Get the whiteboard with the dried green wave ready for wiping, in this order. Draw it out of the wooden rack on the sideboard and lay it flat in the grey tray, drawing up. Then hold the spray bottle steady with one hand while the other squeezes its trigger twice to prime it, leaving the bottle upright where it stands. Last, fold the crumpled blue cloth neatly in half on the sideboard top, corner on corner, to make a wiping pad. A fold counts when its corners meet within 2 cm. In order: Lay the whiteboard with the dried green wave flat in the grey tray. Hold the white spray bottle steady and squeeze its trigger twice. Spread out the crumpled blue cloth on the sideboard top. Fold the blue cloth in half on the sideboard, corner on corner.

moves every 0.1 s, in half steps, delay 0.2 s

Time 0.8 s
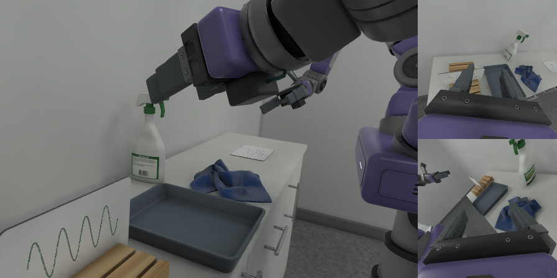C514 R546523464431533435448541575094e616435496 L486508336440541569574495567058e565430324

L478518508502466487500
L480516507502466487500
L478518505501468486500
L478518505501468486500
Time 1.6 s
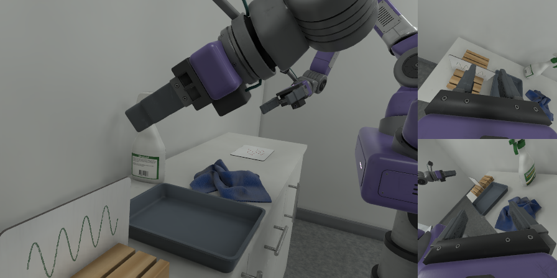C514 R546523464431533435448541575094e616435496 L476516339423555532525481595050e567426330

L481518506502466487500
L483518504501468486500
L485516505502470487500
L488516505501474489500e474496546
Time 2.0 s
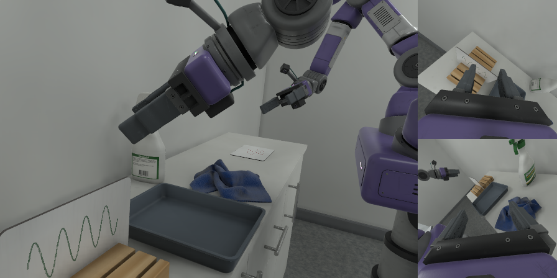C514 R546523464431533435448541575094e616435496 L471520340423563513498478598050e565426333

L491516505501478489500e470496563
L490510503502480493500e473494570
L489506502500482494500e476498568
L489508502499480493500e478502569
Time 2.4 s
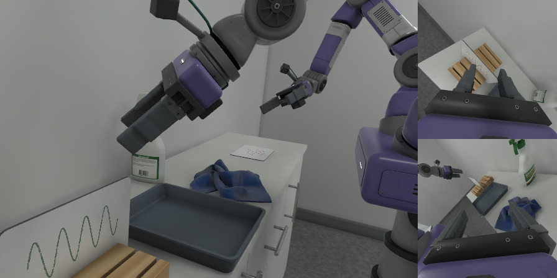C514 R546523464431533435448541575094e616435496 L469524342428569500479478595050e559425343

L488514505501474489500e473508582
L485516507501468489500e470514591
L482516507500466487500
L485516507501466486500
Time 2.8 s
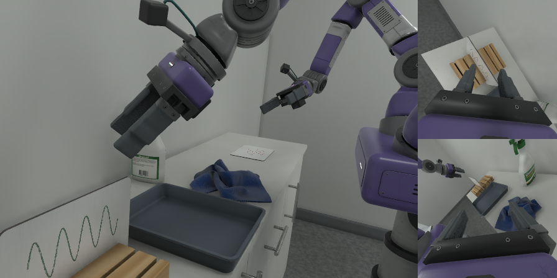C514 R546523464431533435448540575094e616435496 L467526342433573491464479591050e554426358

L485518507502466487500
L485518507502466487500
L487518509501466486500
L487518509501466486500
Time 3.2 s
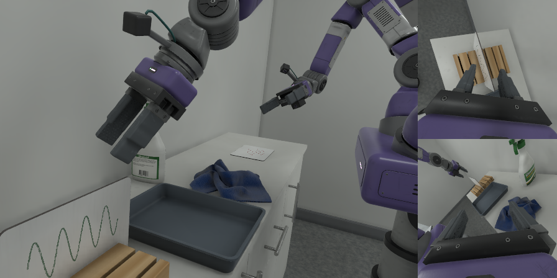C514 R546523464431533435448541575094e616435496 L463530344447580474437483576050e547431374

L488518508501468486500
L487518509501468486500
L488518510501466486500
L489516509502472487500
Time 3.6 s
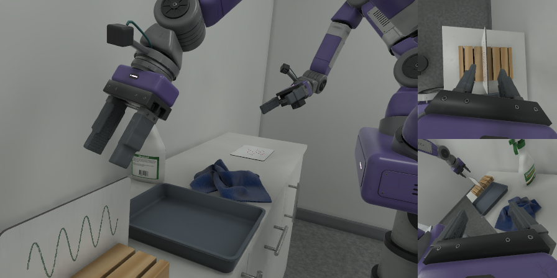C514 R546523464431533435448541575094e616435496 L460534346464586463418490557050e541438380

L494510505502484493500
hold
hold
hold
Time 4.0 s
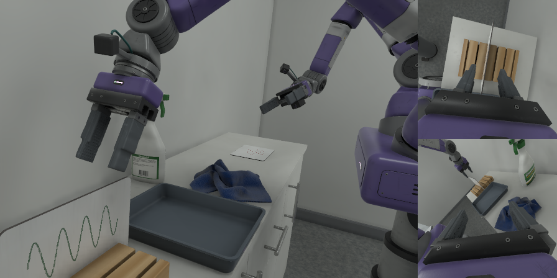C514 R546523464431533435448541575094e616435496 L458537347477588459409496542050e535445380

L498526491e490508485
L496552483501500502500e478522474
L492558478e475528474
L492548481500500500460e478528477
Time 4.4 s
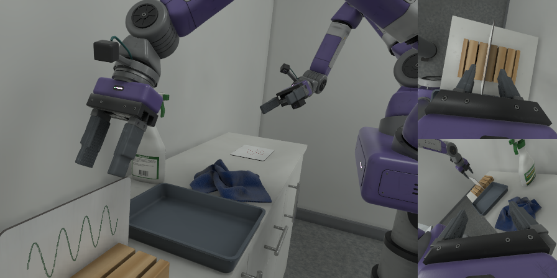C514 R546523464431533435448541575094e616435496 L458541346477588459409495542050e534446379

L491538484500500500460e480526477
L491530487501500502460e486520478
L495520491501500502460e491512484
L497508497500500500467e495506488
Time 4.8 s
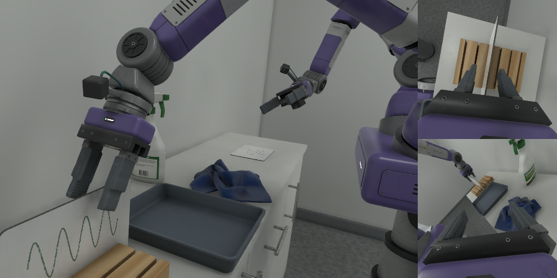C514 R546523464431533435448541575094e616435496 L456551342477588459409495542041e529452374

L499502498e498502491
Le499500493
hold
hold
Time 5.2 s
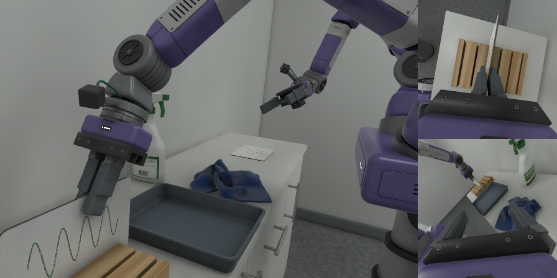C514 R546523464431533435448541575094e616435496 L456553341477588459409495542010e528454371

hold
hold
L503468500e511478482
L506436500e522458468
L512422505497506500500e532448470
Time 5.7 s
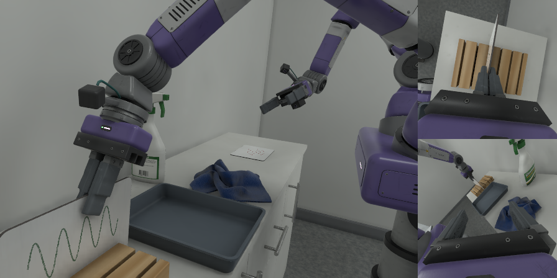C514 R546523464431533435448541575094e616435496 L456552341476588459409495542007e528454370

L519426516493514498500
L523438527492522497500
L527456532489530496500
L526480530488532495500
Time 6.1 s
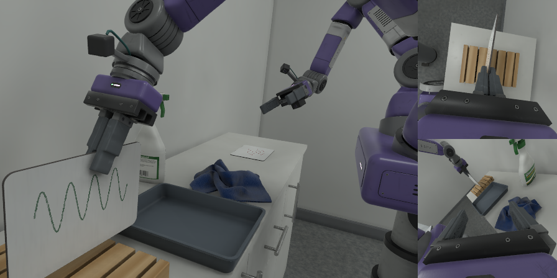C514 R546523464431533435448541575094e616435496 L459536344474587459413497549007e535444365

L523498530488534495500
L520508530488534495500
L520508530488534495500
L523506530488534495500
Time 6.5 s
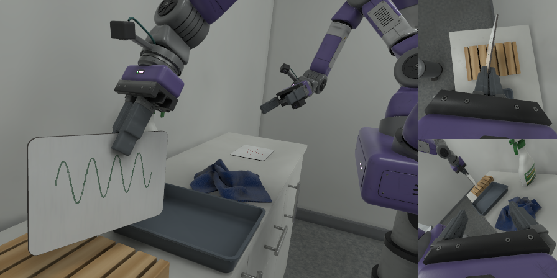C514 R546523464431533435448541575094e616435496 L464532350466584458428505569007e541436367

L523504530486534496500
L522506529486534496500
L522506531488534495500
L523506530488534495500
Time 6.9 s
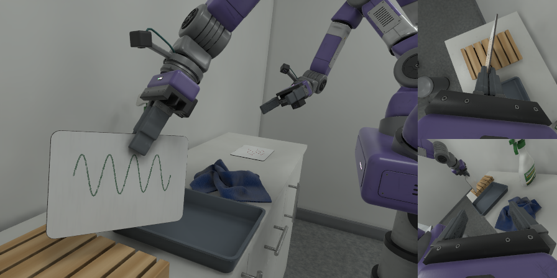C514 R546523464431533435448541575094e616435496 L469534357458582460449515585007e545433371

L522506531489534496500
L522506531489534496500e514490522
L522506531488534495500
L523508530488534495500
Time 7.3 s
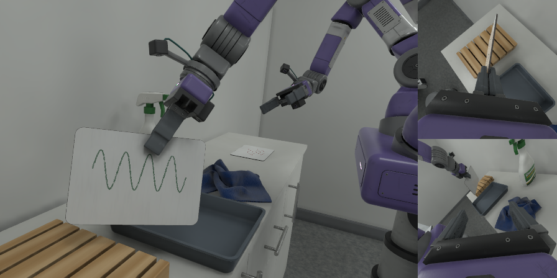C514 R546523464431533435448541575094e616435496 L474535364451580465473525593007e548430374

L523508530486532496500
L522506531486534496500
L523506533488534495500
L523506533488534495500
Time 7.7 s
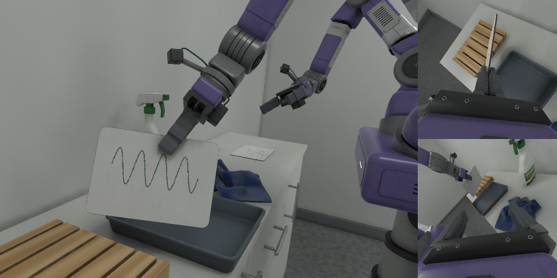C514 R546523464431533435448541575094e616435496 L479537371445578470499535594007e551429378

L523508530488534495500
L523508530489534496500
L522512529489530496500
L514528520492520497500
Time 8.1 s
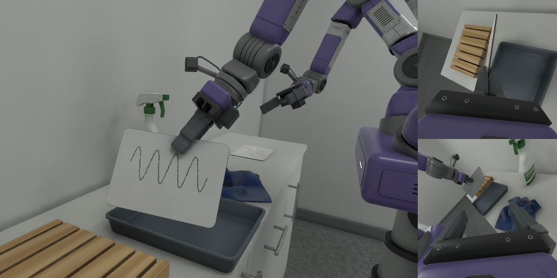C514 R546523464431533435448541575094e616435496 L484538378441578478525543587007e553427379

L508542512496512498500
L501532504
hold
hold
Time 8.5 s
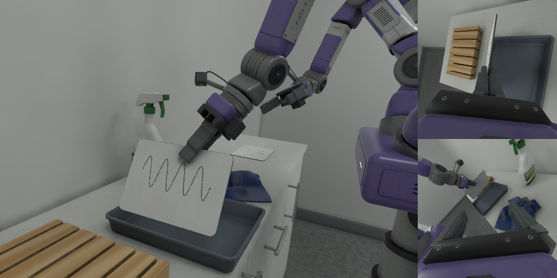C514 R546523464431533435448541575094e616435496 L487545382440578482537547580007e550430380

hold
L503526503
L505554503
L504556502
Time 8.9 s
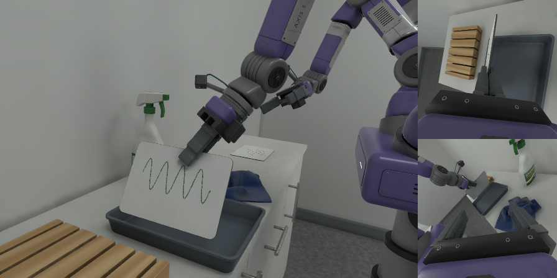C514 R546523464431533435448541575094e616435496 L487546382440578482537547580007e549431380

L501542502500498500540
L503524500500500500540
L502512499500500500540
L499504496500500500538
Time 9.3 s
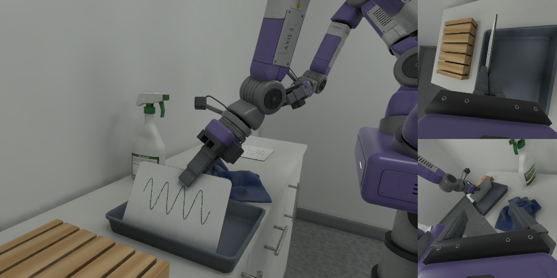C514 R546523464431533435448541575094e616435496 L487557383440578482537547580007e541439383

L498500494
hold
hold
L504508507
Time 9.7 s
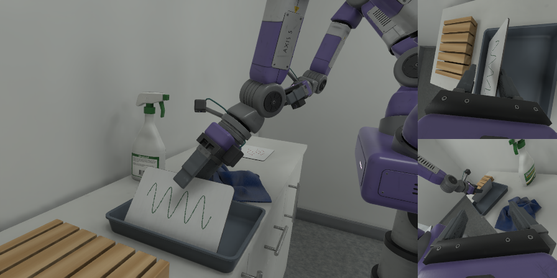C514 R546523464431533435448541575094e616435496 L487558382440578482537547580050e540440383

L509518516
L512526526
L514532535
L516536537
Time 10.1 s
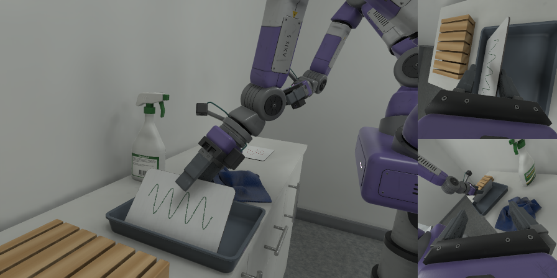C514 R546523464431533435448541575094e616435496 L488560384440578482537547580050e539441384

L516538534e493534541
L515540529
L512542526
L510540521
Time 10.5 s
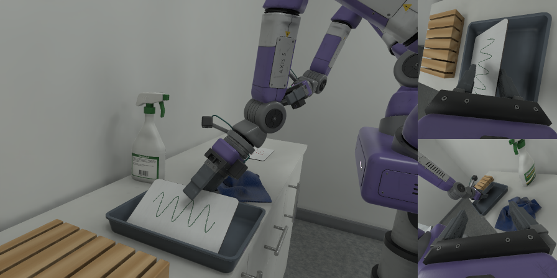C514 R546523464431533435448541575094e616435496 L492568392440578482537547580050e537448392

L507536518
L506528513
L506520510
L506510513
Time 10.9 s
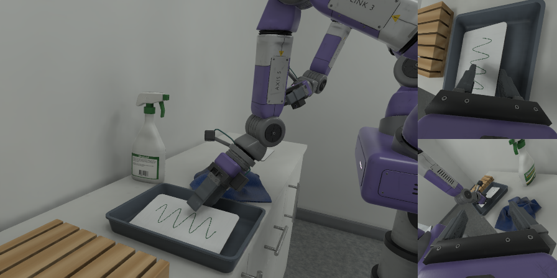C514 R546523464431533435448541575094e616435496 L494577396440578482537547580050e535456398

L507502515
L506498510
hold
hold
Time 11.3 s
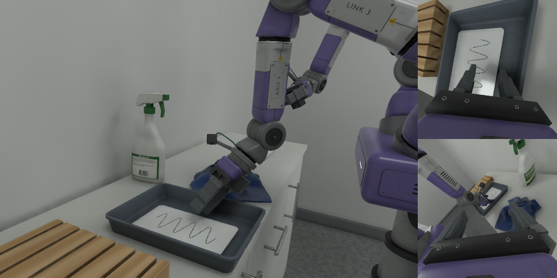C514 R546523464431533435448541575094e616435496 L495579399440578482537547580050e535459401

hold
R476516497504508502500 L503474510
R455530494507514502500 L507452518
R468522493506510500500e494520518 L505464515
Re525518526 L501488504
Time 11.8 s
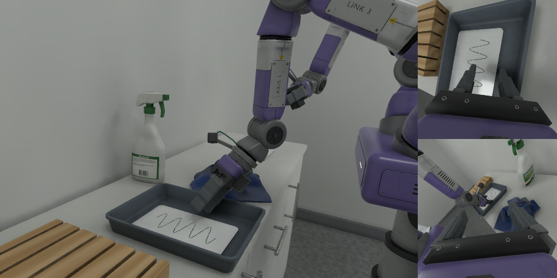C514 R544524464429533437450539577094e615436497 L496576400440578482537547580050e536457401

R500500500500502500500e538518528
Re538520528
Re538522528
Re538526528
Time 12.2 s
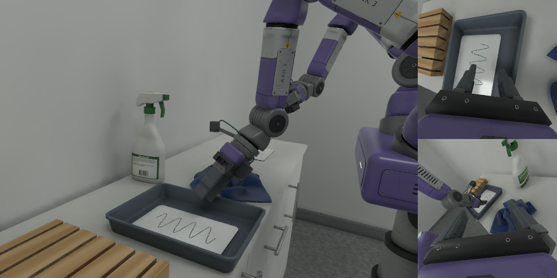C514 R540527463426534442454537580094e617440502 L496572402440578482537547580050e539452401

Re538528528
Re538532528
Re539536527
Re539540527
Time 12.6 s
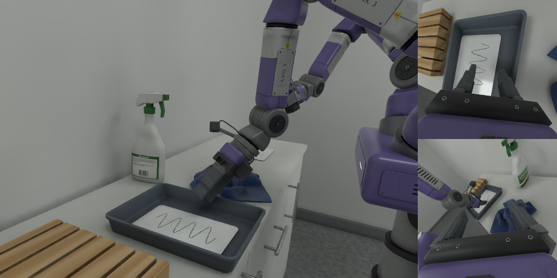C514 R540527463426534442454537580094e625446508 L496572402440578482537547580050e539452401

Re538542526
Re536544524
Re534544521
Re531544518
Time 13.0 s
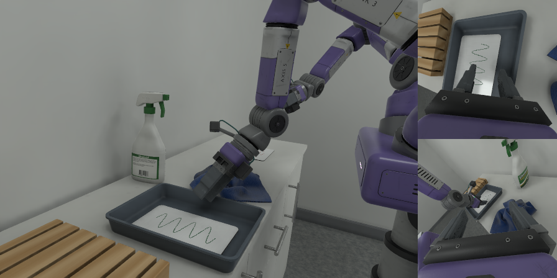C514 R540527463426534442454537580094e634454514 L496572402440578482537547580050e539452401

Re527542516
Re525538513
Re519534510
Re516530507
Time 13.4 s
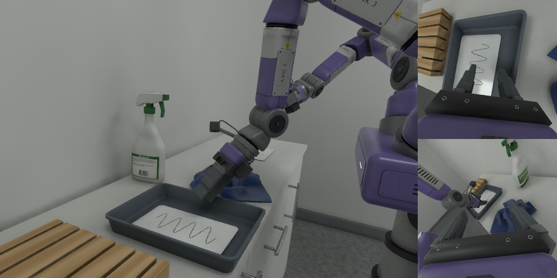C514 R540527463426534442454537580094e641464518 L496572402440578482537547580050e539452401

Re514526507
Re512524505
Re512522505
R500500500e508522503
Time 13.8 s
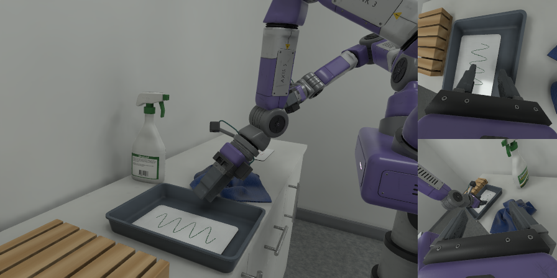C514 R540527463426534442454537580094e645470520 L496572402440578482537547580050e539452401

Re508518503
Re511518504
Re507518502
Re504518502
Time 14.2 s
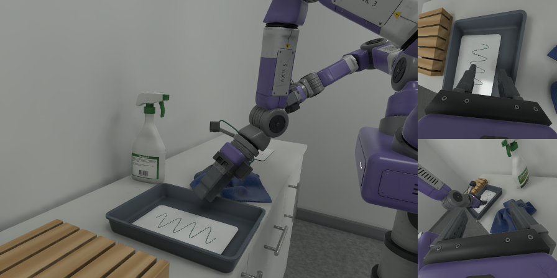C514 R540527463426534442454537580094e647475521 L496572402440578482537547580050e539452401

R487508498503504500500 L498488507503504500530
R464524494506512500500 L494470518506508500500
R447534490508516501500 L485462526511514501500
R442536491510518502500 L475466532517522498500
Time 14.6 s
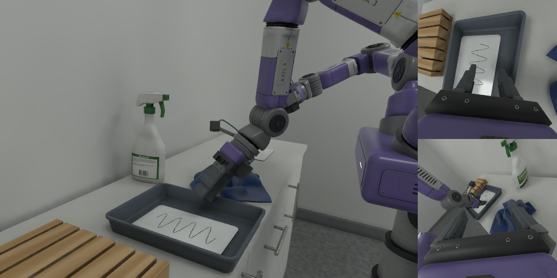C514 R539527463426535443455537581094e647479522 L496571403440578483538546580050e539451400

R444538490510520502500 L468472533520526499500
R445538492510520502500e435538501 L466474534521528500500
R445536492510520502500 L465474536523528502500
R445534492508520501500 L463472534523528502500
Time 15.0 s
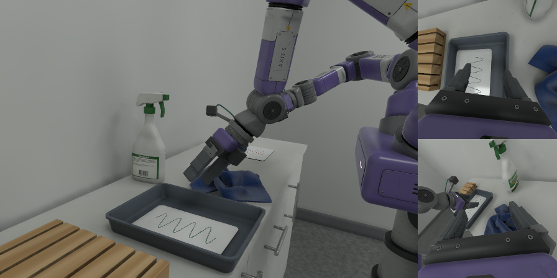C514 R527535461418537456466531589094e634487524 L491563409439579501550537578078e539445390

R445536492508518501500 L465472533523528499500
R445536492510518502500 L468472533523530499500
R445536492510520502500 L466472534523530502500
R445536492508520501500 L466472534523528502500
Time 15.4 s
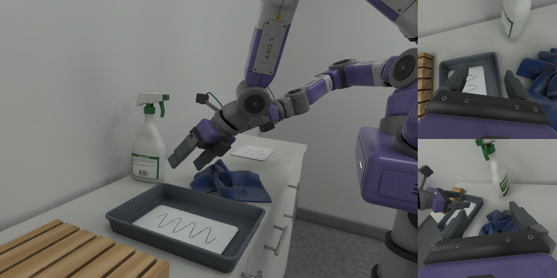C514 R514543459412538470479524595094e620496522 L484557417442576527565525571080e535444375

R445536492508518501500 L468472533523528499500
R448536492510518502500 L469472535523530499500
R448534492510520502500 L469470535524530500500
R445534492510520502500 L471470533524530500500
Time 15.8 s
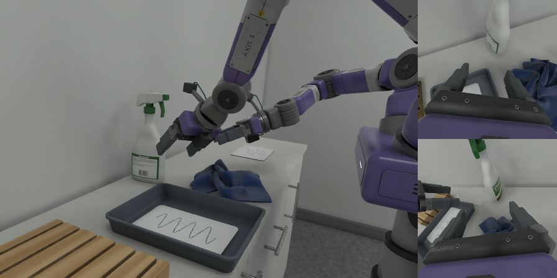C514 R503550457409538484491518598094e605506517 L477552423448571548578516560080e531450358

R445536492510518502500 L469470532524528500500
R448536492510518502500 L466468532524528500500
R448534492508520501500 L465466530523528502500e490638448
R448534492508520501500e471516469 L467468526523528502500e492632478
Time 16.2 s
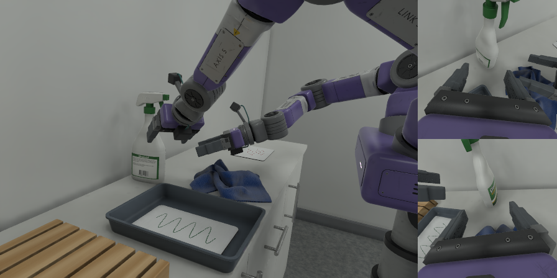C514 R490559455407537502506510599094e592515507 L470545432464559572591506541080e526468338

R448534492510518502500e448524439 L467470526523528499500e492616509
R447536490510520502500 L471468530523528499500
R461526491507516502500 L472468529524528500500
R482512497 L472468529524528500500
